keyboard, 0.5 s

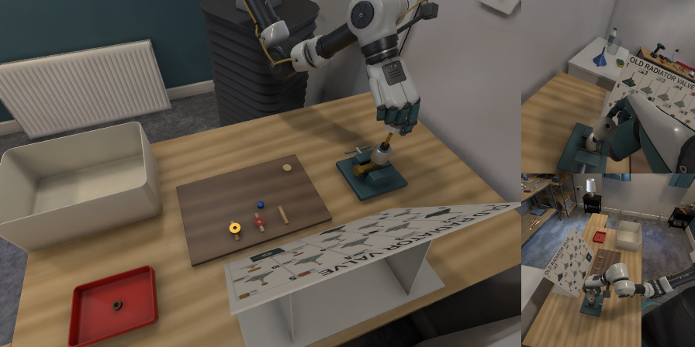R 290 390 443, 26 97 2, 21 -3 -98, 27, tips 15 18 124, 15 74 125, 7 45 63, -10 42 56, -22 42 51. Base. Camera 584, -1 79 61, 100 1 0

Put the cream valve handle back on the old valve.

> a1 f10 s1 x15
